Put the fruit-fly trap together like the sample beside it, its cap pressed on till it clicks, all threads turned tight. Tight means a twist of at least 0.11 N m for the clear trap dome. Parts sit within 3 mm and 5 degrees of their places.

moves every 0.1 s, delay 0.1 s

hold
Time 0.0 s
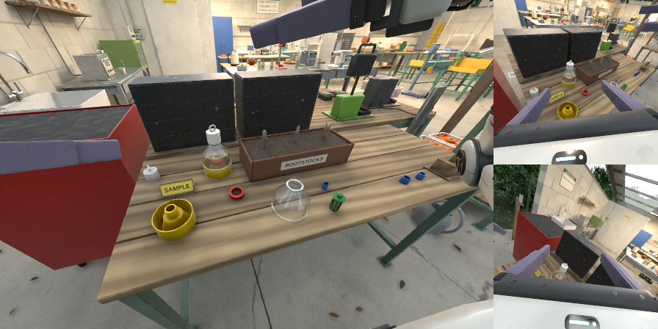C538 R513492333428519567561470574128e605538305 L443530300539543582592474470128e375562229

B502500505
B505500515
B508500522
B506500518
hold
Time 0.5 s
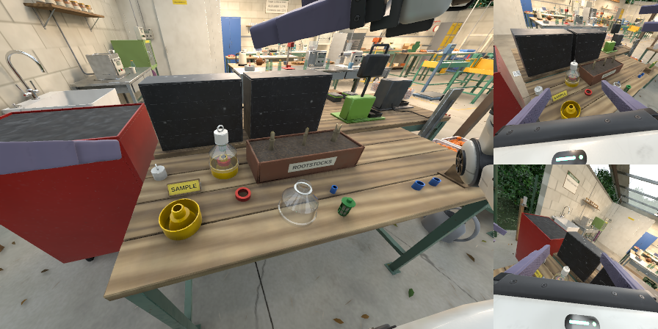C538 R513492333428519567561470574128e605538305 L443530300539543582592474470128e375562229

hold
hold
hold
hold
hold
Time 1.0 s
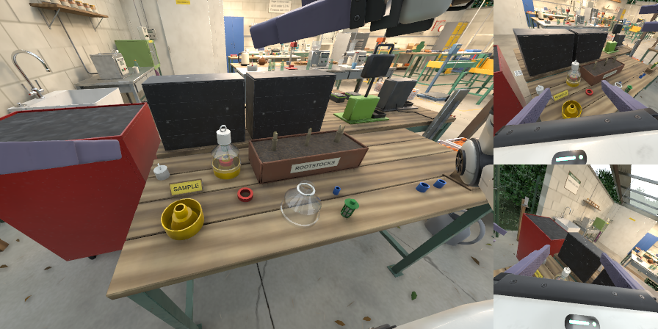C538 R513492333428519567561470574128e605538305 L443530300539543582592474470128e375562229

R506507502496503499500 L507506505498500501497
R512515504491507498500 L514514512497501503490
R519523506487512498500 L522521519495502505500
R524529507483515497500 L528527523493502506483
R527532508480517496500 L531530525492502507500
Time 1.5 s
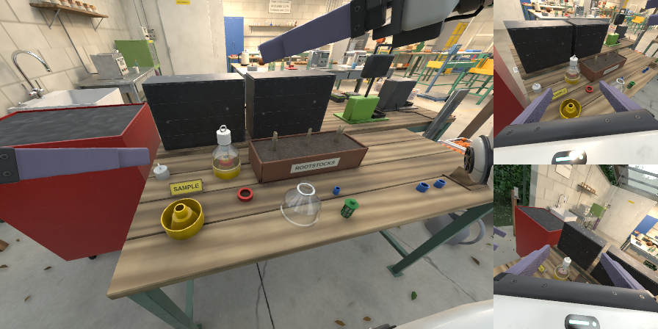C538 R520501335440534573571481568128e607535304 L451539308537551577593478470111e379560240

R528534507479517495500e507483493 L532532526491502507492
R528534506480517495500e511482489 L533532527491502507500
R529534506480518496500e510484489 L533532527492502507493
R528534505479518496500e509485490 L532533526492502507500
R528534504479518496500e506487492 L532534526491502507493
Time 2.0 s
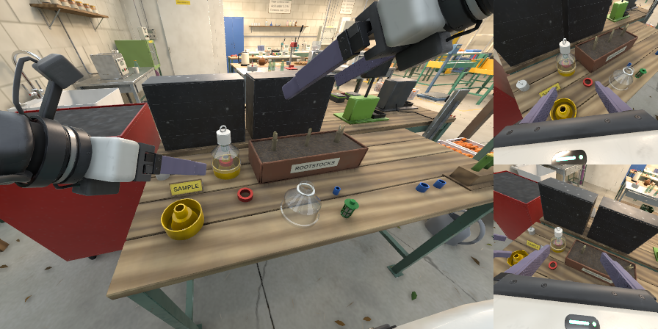C538 R535520339468566568590497544128e612527299 L469557322532568566594486469096e393559259

R529533503479518496500e505491494 L532533526491502507500
R528533503479517496500e504491494 L532534526492502507493
R527531503480516496500e502491495 L531535526492502507500
R525528502482516496500e502493496 L530535525492502507496
R520523501486513497500e501494497 L530535525492502506500
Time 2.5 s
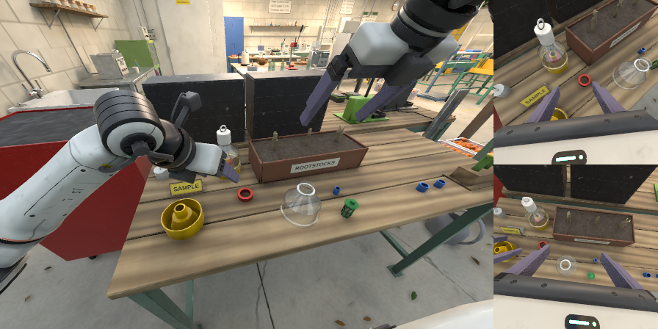C538 R550537340493589544599501513128e614522296 L486575336523582553594494468078e411558273

R514517501490509498500e501497498 L529536524492502506500
R507509501495504499500e501497498 L527537521492502506500
L523537518493502506500
R500500499500500500500 L514532512495502504500
L507525506
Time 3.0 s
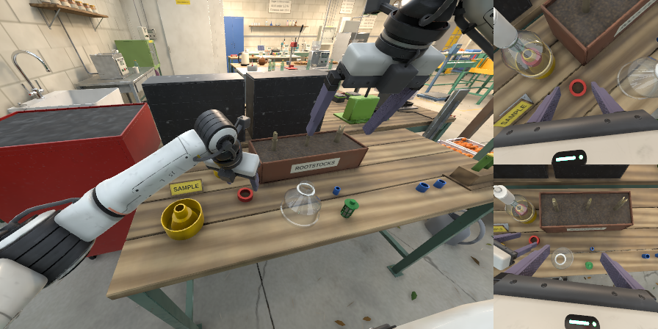C538 R554542340498593536600500505128e614521295 L498593346515590540594500465078e427557279

L502514502499500500500
L501505500
hold
hold
hold
L500507500
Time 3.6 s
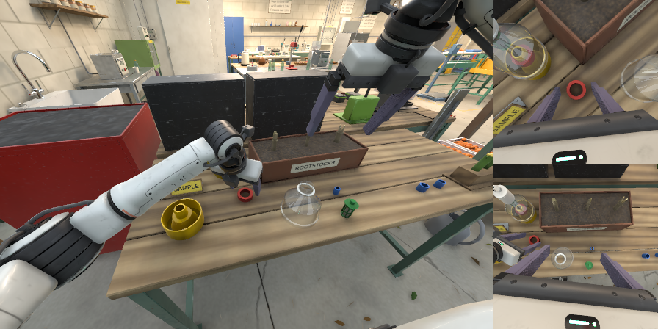C538 R554542340498593536600500505128e614521295 L499599347515591539594500465078e430559279

L501514500
L501516501
L500513501
L500508500
hold
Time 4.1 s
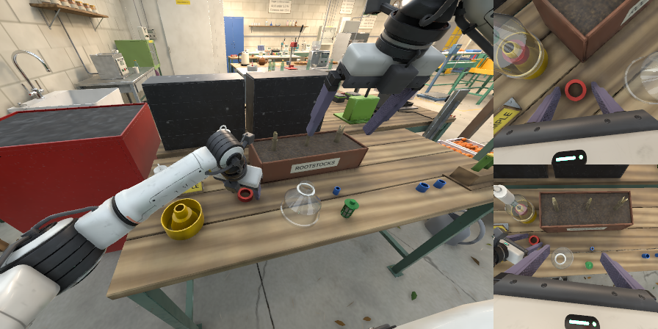C538 R554542340498593536600500505128e614521295 L499605347515591539594500465078e430562278

hold
L500500500500500500471
hold
hold
hold
hold
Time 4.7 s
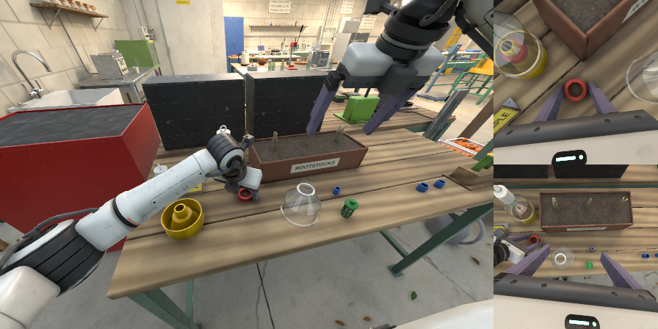C538 R554542340498593536600500505128e614521295 L499605347515591539594500465053e430562278

L500500500500500500494
hold
L500500500500500500494
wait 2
L499491500
L497482499500499500500
L487473493500497500500
L476469487500495500500
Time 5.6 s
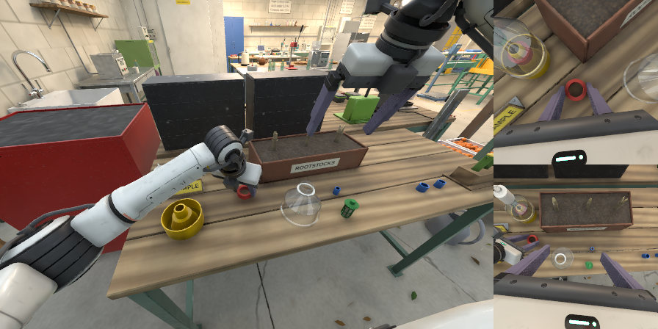C538 R554542340498593536600500505128e614521295 L496598346514591539594500466053e428559278

L467469482500493500500e475495495
L462472478499493500500
L458476476499493501500
L456479475499493501500e462486488
L455483474499493500500e457478484
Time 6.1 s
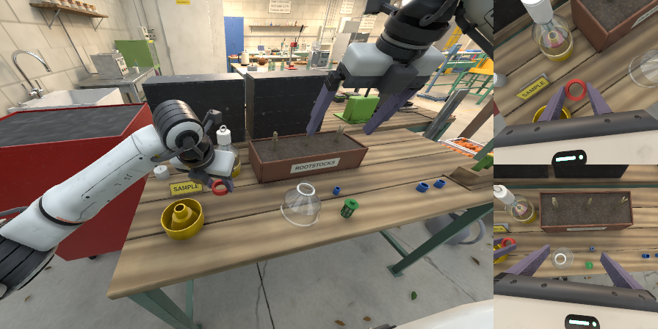C538 R554542340498593536600500505128e614521295 L476583335509591541598500479053e411555273

L455488473499493500500e457481479
L457496475499493500500e461486476
R500500500 L462504478499494500500e464490474
L474511484499495500500e476497480
L486514491499496501500
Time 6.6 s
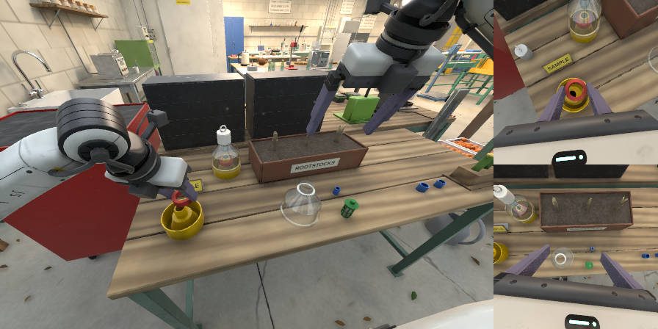C538 R554542340498593536600500505128e614521295 L455582322505591542600499490053e391549261

L495510497
hold
hold
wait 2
L499503500500500499500
L499507500499500499500
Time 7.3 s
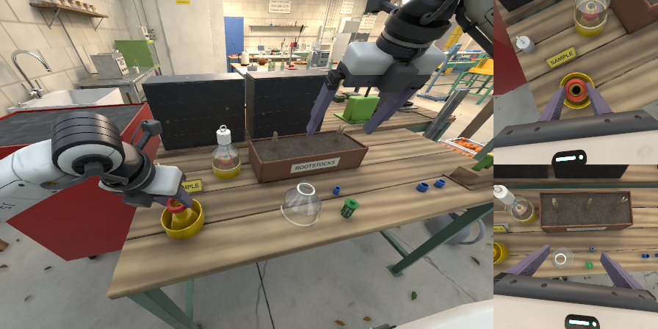C538 R554542340498593536600500505128e614521295 L454585322503591541600500492053e390550260

L499510501
L500511501
L500513500
L500514499
L500513499
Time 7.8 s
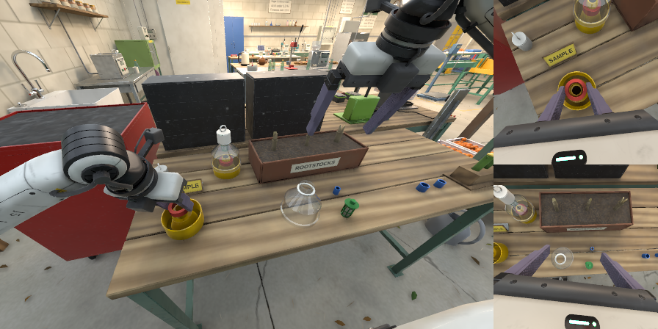C538 R554542340498593536600500505128e614521295 L454591322504591540600499492053e390553258

L500512500500500500515
L500507500
hold
L500501500
hold
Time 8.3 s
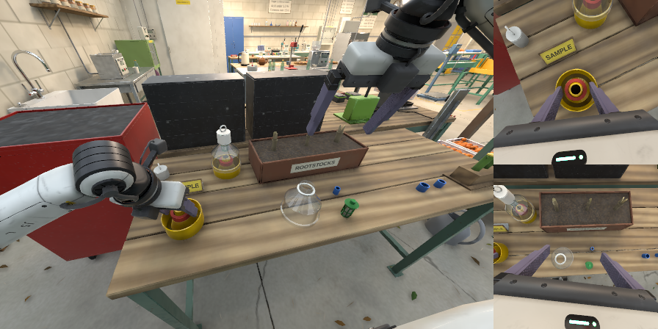C538 R554542340498593536600500505128e614521295 L454595322504591541600499492068e389555257

hold
R497504498498495499492e500497499 L500490500
R493510496497490498477e501497498 L498480500500499500500
R490515494495484497500 L489473498500496500500
R487520492494479496469 L478471495499493500500
R485523491493476495500 L465474493499491500500
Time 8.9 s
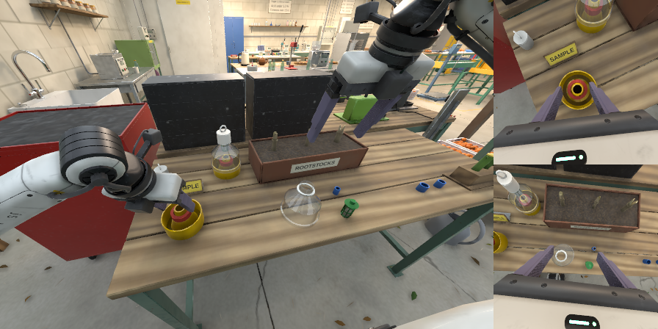C538 R551547338495595530597497523095e614521295 L450586321502591541600499496068e388550257

R485524491492475495484 L456480491500489500500
R487524491492475495500 L452485490500488500500
R488524491492475495491 L451487489499487500500e480489473
R489525492492475495500 L451488489499487500500e482488473
R490526493492475495500e492504508 L451488489499488501500e483490472
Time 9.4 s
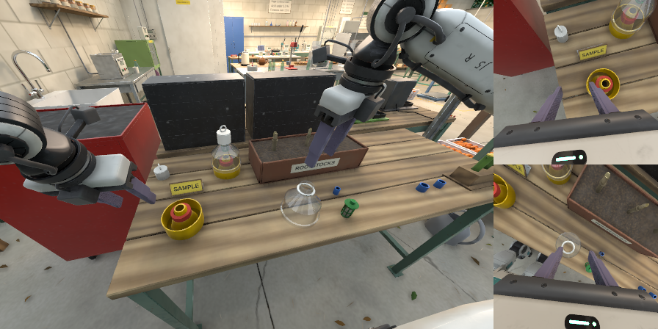C538 R544560333495599513575495566064e610525300 L426576316494592539598499518068e377544243

R493526494493476495500 L451490489499488501500
R496524495494478496500 L451490489499487500500
R498522497495485498500 L450490489500487500500
R499518499497493499500 L451491489500488501500
R500511499499497499500 L453491490499489501500
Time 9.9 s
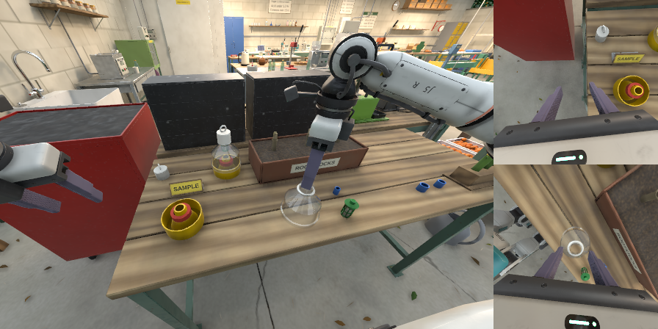C538 R541573331499600500546500589064e607528303 L399571309485592536592499540068e370541228

L457492491499489500500
L465494492500491500500
L475496494500494501500
L487498497500497501500
hold
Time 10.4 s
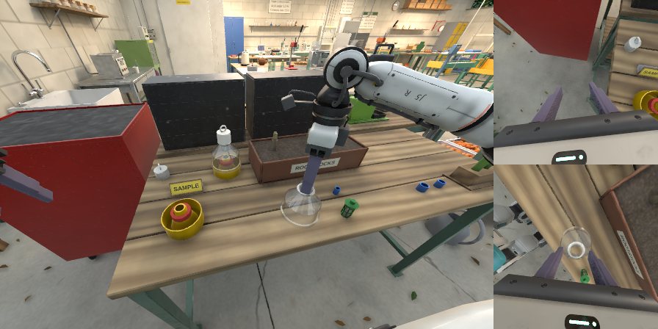C538 R541575331500600500545500589064e607528303 L380567305479592532584500554068e368540222

hold
hold
hold
R500506501
R500512501
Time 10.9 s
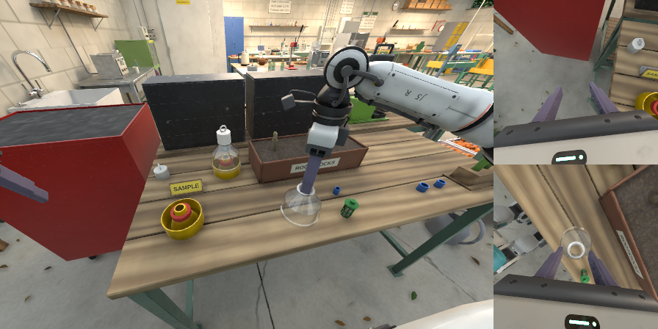C538 R541576331500600500545500589064e607529303 L380567305479592533584500554068e368540222

R500513500
R500511500
R500506500
hold
hold
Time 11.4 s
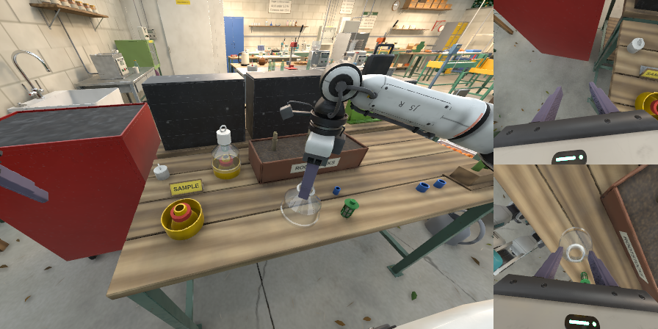C538 R541580331500600500545500589064e608530302 L380567305479592533584500554068e368540222

R500500500500500500467
hold
hold
hold
hold
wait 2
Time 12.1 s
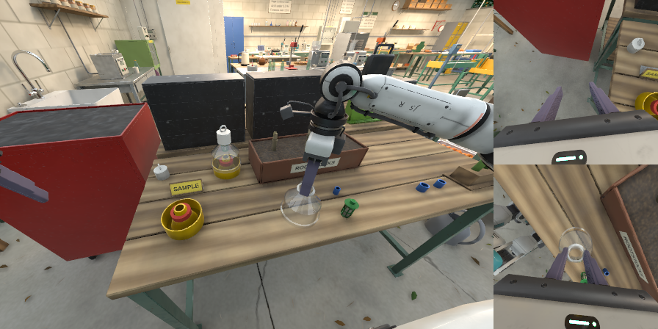C538 R541580331500600500545500589039e608530302 L380567305479592533584500554068e368540222

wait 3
R500492500501499501500
R498484500501498501500
R491477500503493503500
R484474500506488504500
R477475499506485505500
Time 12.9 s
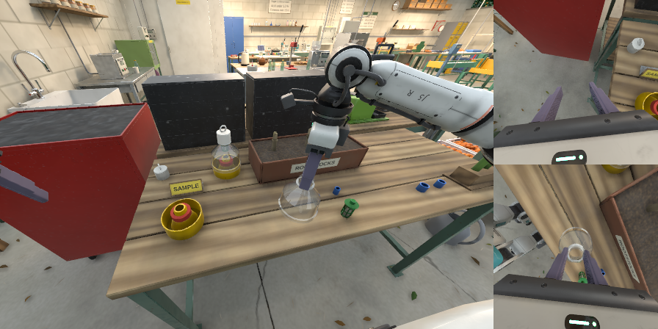C538 R538573331497600503538498593039e608529303 L380567305479592532584500554068e368540222

R471477498506483505500
R466480498506482504500
R464483497505482503500e479489512
R462484497504482503500e477488512
R462486496504482503500
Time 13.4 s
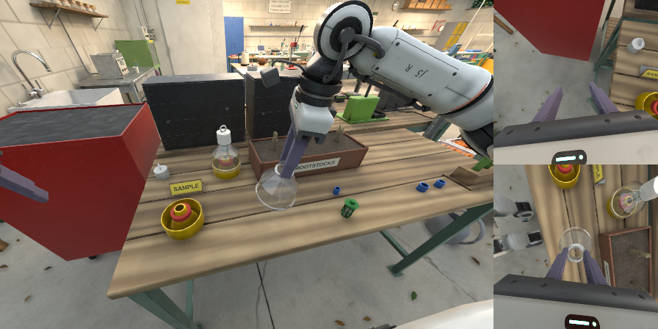C538 R519561329486598511503489599039e597522309 L380567305479592532584500554068e368540222

R461487496505482502500
R460489496504482501500
R460490496503482500500
R460492495503482500500
R460493495503482499500
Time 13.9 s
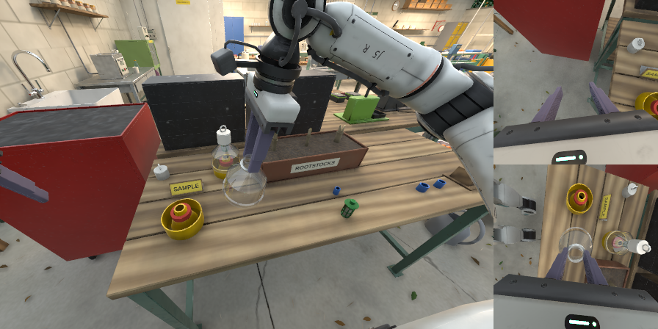C538 R497555327481597512470483594039e580518315 L380567305479592532584500554068e368540222

R461493495502481498500
R461495495501482497500
R461496495501482496500
R461498495501482496500
R462499495501482496500
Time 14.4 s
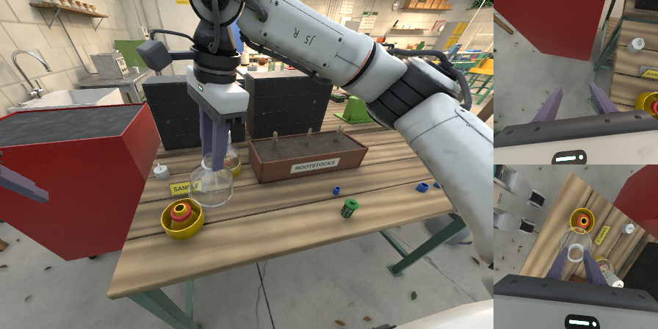C538 R476553324484598507438484577039e556515317 L380567305479592532584500554068e368540222

R463502495500482495500e458490492
R464504495500483494500e458485487
R466508495499483493500e457490485
R470513495499484493500e457500486
R478521497498486494500
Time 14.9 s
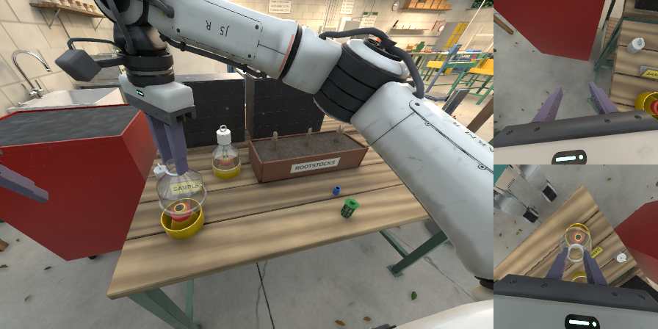C538 R457556321495600502415495553039e532510310 L380567305479592532584500554068e368540222

R487528498498490495500
R495526499499495498500
R499520500
R501511501500500500500
R500504500
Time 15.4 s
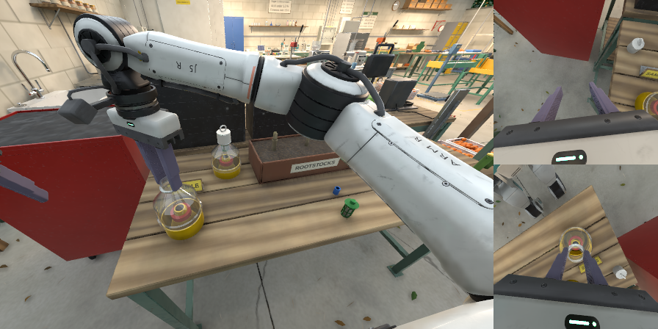C538 R454568321500600500410500545039e526516310 L380567305479592533584500554068e368540222

hold
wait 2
R500500500
R500501500
R500503500
R501505500
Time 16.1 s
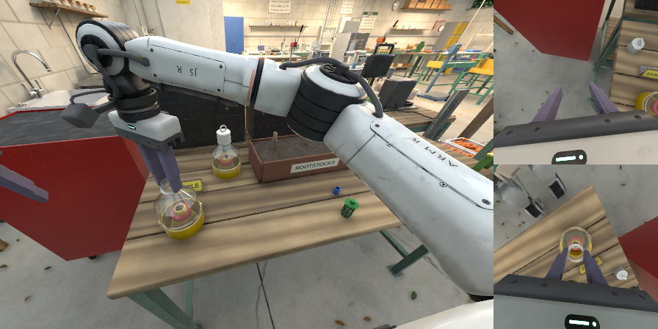C538 R454569321500600500410500545039e526516310 L380567305479592533584500554068e368540222

R501505500
R500505500
R500505500
R500500500
hold
hold
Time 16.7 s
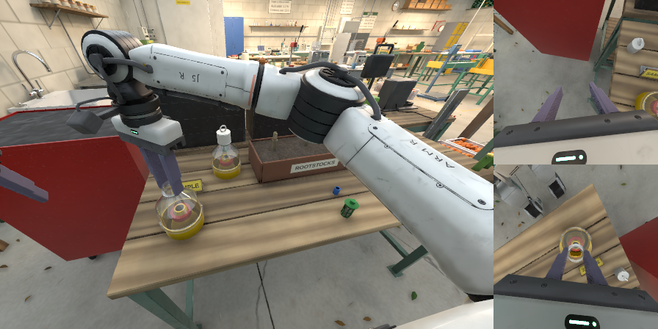C538 R454571321500600500410500545039e527517310 L380567305479592533584500554068e368540222

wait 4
R500502500500512500500
R500504500500532500500
R500506500500544500500
R500507500500547500500
R500507500500548500500
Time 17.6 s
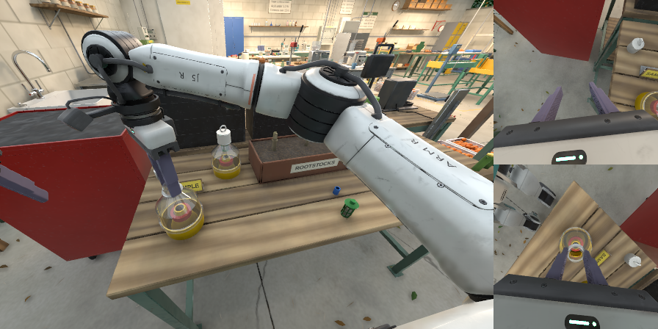C538 R454571321500600500441500581039e527517310 L380567305479592533584500554068e368540222

R500508500500548500500
R500508500500548500500
R500508499500548500500
R500508499500548500500
R500508499500548500500
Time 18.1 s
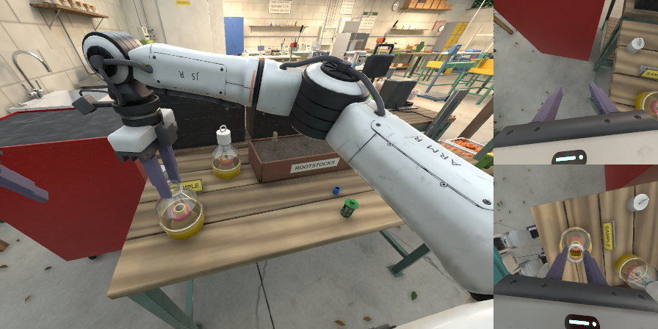C538 R454571321500600500518500598039e527515310 L380567305479592533584500554068e368540222

R500507499500548500500
R500508499500548500500
R500508499500548500500
R500507499499548500500
R500507498499548500500
